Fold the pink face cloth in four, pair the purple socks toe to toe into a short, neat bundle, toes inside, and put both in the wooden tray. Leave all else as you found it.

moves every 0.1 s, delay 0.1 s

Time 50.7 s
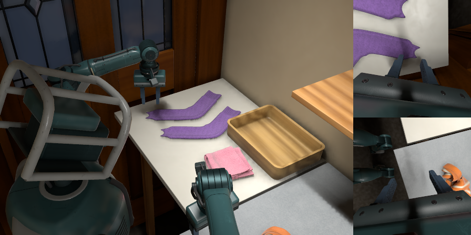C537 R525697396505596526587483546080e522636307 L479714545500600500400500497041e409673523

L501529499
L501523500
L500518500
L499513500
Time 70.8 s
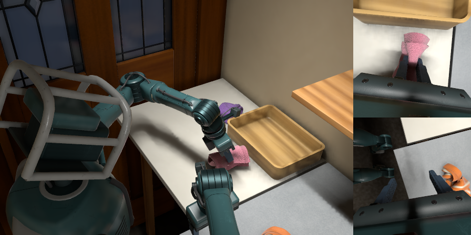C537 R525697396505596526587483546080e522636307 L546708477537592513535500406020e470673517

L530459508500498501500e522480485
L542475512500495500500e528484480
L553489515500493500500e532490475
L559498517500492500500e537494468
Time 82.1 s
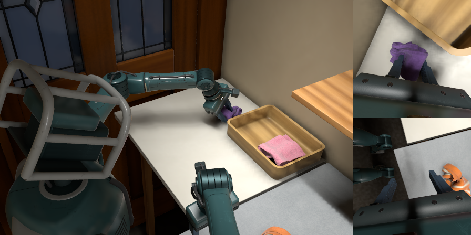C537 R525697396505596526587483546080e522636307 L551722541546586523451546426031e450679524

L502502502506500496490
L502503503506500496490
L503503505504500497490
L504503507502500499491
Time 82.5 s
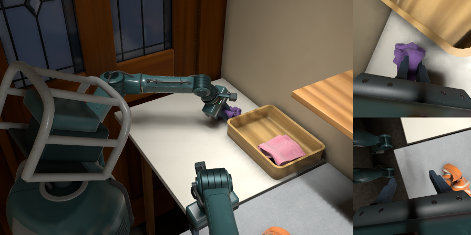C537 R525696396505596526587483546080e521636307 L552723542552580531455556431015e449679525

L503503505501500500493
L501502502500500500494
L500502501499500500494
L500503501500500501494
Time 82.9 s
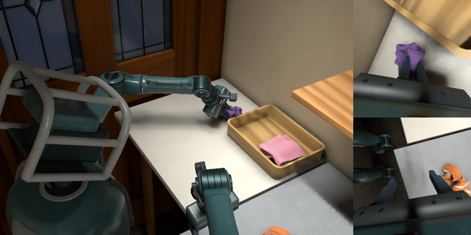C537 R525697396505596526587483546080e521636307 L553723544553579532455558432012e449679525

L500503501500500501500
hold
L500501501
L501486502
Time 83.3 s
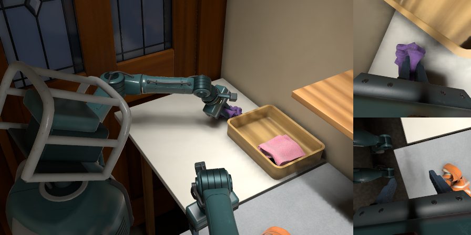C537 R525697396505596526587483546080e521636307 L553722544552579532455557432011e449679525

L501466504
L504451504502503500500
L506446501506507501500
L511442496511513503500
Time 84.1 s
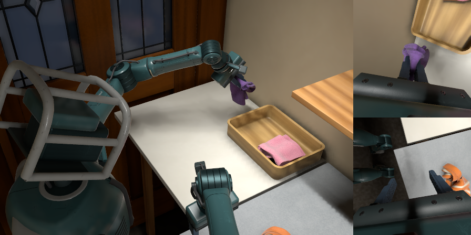C537 R525696396505596526587483546080e522636307 L565685538558574533436567462011e462667520

L553504469503502497500
L545515474502500498500
L531528484501500498500
L516536491
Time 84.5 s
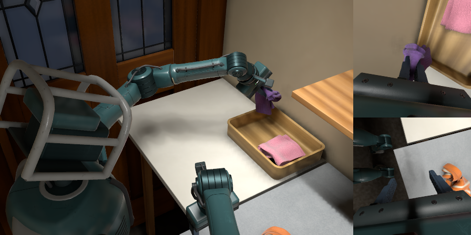C537 R525697396505596526587483546080e522636307 L584691527561572535438570465011e478669512

L503538491
L487532487500500501500e485511510
L472525483499501502500e478504515
L469523483498501505500e479503513
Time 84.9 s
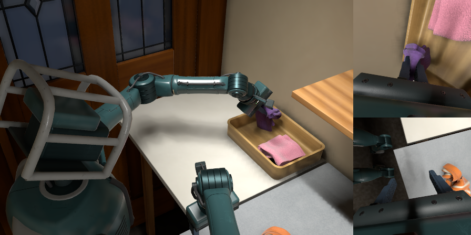C537 R525697396504596526587483546080e522636307 L580705521560572534437569465011e473674515

L473525486496500508500e486505508
L479526488494500510500
L483525490494500510500
L489517494496500507500
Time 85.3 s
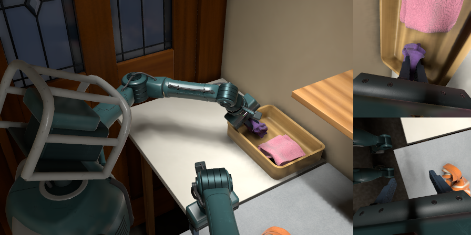C537 R525697396505596526587483546080e522636307 L570716516550582529429558460011e469676517

hold
hold
hold
hold
L503499502501501501510
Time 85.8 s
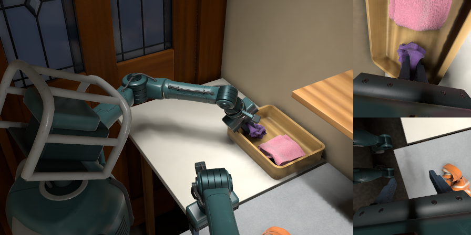C537 R525697396505596526587483546080e522636307 L569718515548583528428556459011e469676518

L505498503500500500516
L505497503500500500500
L502495502500500500512
L498487498
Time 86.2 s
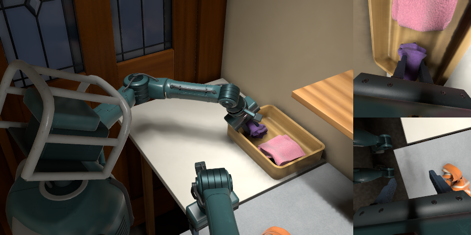C537 R525697396505596526587483546080e522636307 L570716516548583528427555459036e471676517

L493479495500500500514
L488471492
L484466488499500501516
L485465482498500503500
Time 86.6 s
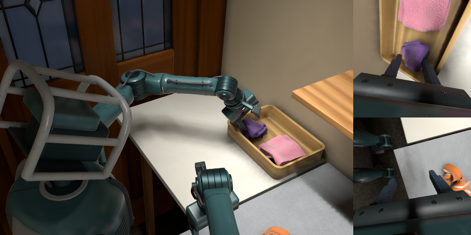C537 R525697396505596526587483546080e522636307 L565704513548583527427555459059e468672518

L487467476498500505518
L489468470498500505500
L490468466497499505518e510480491
L490469464497500505500
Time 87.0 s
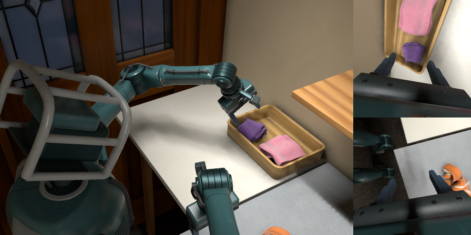C537 R525697396505596526587483546080e522636307 L560690500542588524424548457085e471664515

L491472464497500505500
L495483477
hold
hold
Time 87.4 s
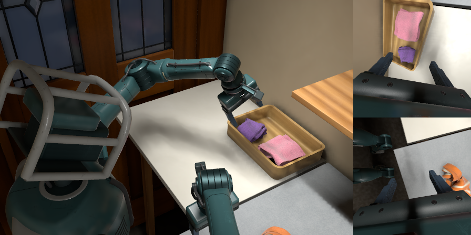C537 R525697396505596526587483546080e522636307 L558682490538590522422544456089e475659512

hold
L500500500
hold
hold
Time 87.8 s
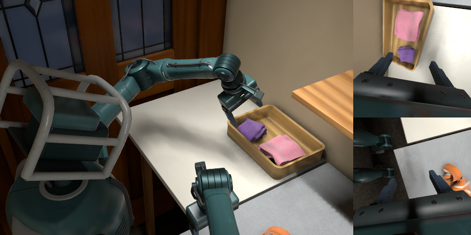C537 R525697396505596526587483546080e522636307 L558682490538590522422544456089e475660512

hold
hold
hold
hold
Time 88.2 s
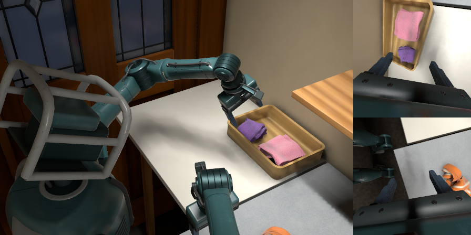C537 R525697396505596526587483546080e522636307 L558682490538590522422544456089e475660512

done
